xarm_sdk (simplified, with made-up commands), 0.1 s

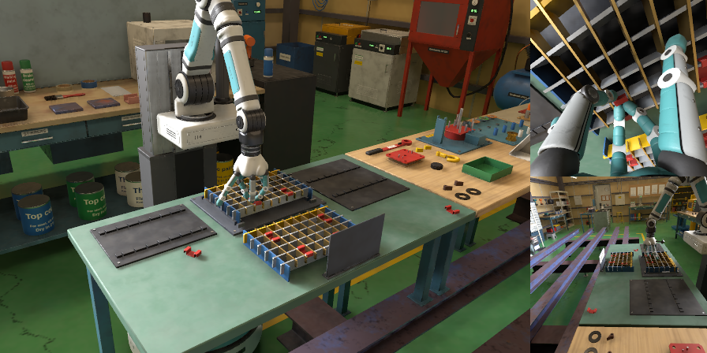R 445 -20 54, 1 1 -100, 99 13 1, 12, tips 0 -17 146, 98 -32 141, 10 11 146, -5 9 146, -99 -32 140. Base. Camera 1483 -751 703, -73 55 -41, 59 81 3
arm.set_servo_cartesian([444.6, -19.6, 54.4, 179.5, -0.5, 97.6])
arm.set_gripper_position(62)
arm.move_thumb(0.0, -16.8, 146.1)
arm.move_index(97.9, -31.8, 141.3)
arm.move_middle(9.5, 11.5, 146.2)
arm.move_ring(-4.6, 8.5, 145.7)
arm.move_little(-99.3, -32.1, 140.1)
base.move(0.0, 0.0, 0.0)

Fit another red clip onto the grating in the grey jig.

arm.set_servo_cartesian([444.4, -20.3, 55.6, 179.5, -0.5, 97.6])
arm.set_gripper_position(75)
arm.move_thumb(0.0, -15.8, 146.1)
arm.move_index(102.3, -33.4, 137.5)
arm.move_middle(10.1, 12.0, 146.7)
arm.move_ring(-7.5, 10.2, 147.0)
arm.move_little(-99.2, -32.0, 140.2)
